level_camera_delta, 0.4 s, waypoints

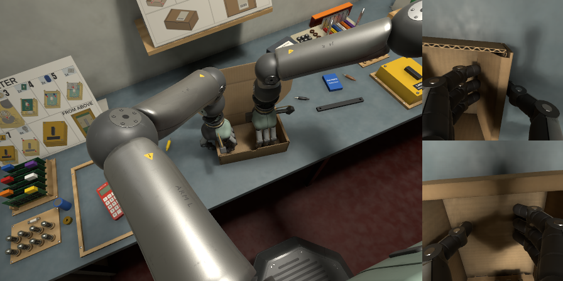R 99 743 462, 0 100 -1, 18 -1 -98, 58, tips 0 -39 145, 23 37 147, 0 37 147, -23 37 147. L -49 729 413, 2 100 0, -98 2 -17, 30, tips 0 23 144, 23 -25 146, 0 -25 146, -23 -25 146. Base. Camera 763, -9 85 51, 99 11 0

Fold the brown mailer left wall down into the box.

R502517498502500500501t500501501i500500501m500502501r500500501 L497502501500500500494t500498500i500503500m500504500r500503500 B500500500
